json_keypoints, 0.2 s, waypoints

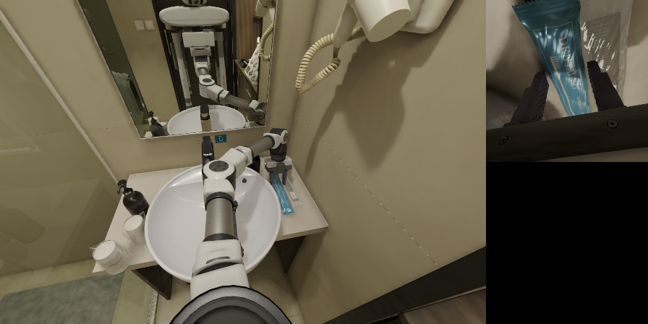R 775 -262 21, -33 -2 -94, 2 -100 1, 47. Base. Camera 252 -13 649, 74 -12 -67, -16 -99 0
{"arm": {"points": [814.9, -259.4, 134.2, 774.9, -228.4, 20.4, 776.1, -295.0, 21.4]}, "base": [0.0, 0.0, 0.000]}

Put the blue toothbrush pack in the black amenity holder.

{"arm": {"points": [820.3, -254.4, 176.1, 785.6, -224.0, 60.9, 786.6, -287.0, 61.2]}}
